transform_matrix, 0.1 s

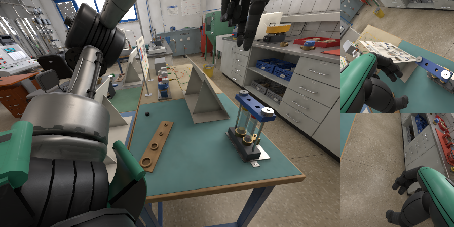R 522 -302 338, -1 0 -100, 86 50 -1, 41, tips 15 19 124, 24 75 125, 6 74 125, -10 40 66, -21 39 59. L 442 195 403, 0 0 -100, -87 -49 0, 37, tips 15 -21 124, 24 -73 126, 6 -73 125, -10 -40 66, -21 -39 59. Base. Head 49 29. Camera 129 68 449, 49 66 -57, 75 -66 -12
right matrix: -0.502 0.865 -0.012 0.522 0.865 0.502 0.001 -0.302 0.007 -0.010 -1.000 0.338; gripper: 0.041; thumb: 0.015 0.019 0.124; index: 0.024 0.075 0.125; middle: 0.006 0.074 0.125; ring: -0.010 0.040 0.066; little: -0.021 0.039 0.059
left matrix: 0.490 -0.872 -0.001 0.442 -0.872 -0.490 -0.003 0.195 0.002 0.002 -1.000 0.403; gripper: 0.037; thumb: 0.015 -0.021 0.124; index: 0.024 -0.073 0.126; middle: 0.006 -0.073 0.125; ring: -0.010 -0.040 0.066; little: -0.021 -0.039 0.059
base: 0.000 0.000 0.000
head: 0.856 0.508

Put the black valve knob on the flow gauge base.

right matrix: -0.502 0.865 -0.010 0.521 0.865 0.502 -0.001 -0.302 0.004 -0.009 -1.000 0.339; index: 0.024 0.076 0.126; ring: -0.010 0.040 0.065; little: -0.021 0.038 0.059
left matrix: 0.488 -0.873 0.002 0.440 -0.873 -0.488 -0.005 0.196 0.006 0.001 -1.000 0.404; thumb: 0.015 -0.020 0.124; index: 0.024 -0.072 0.126
base: -0.022 0.021 0.106
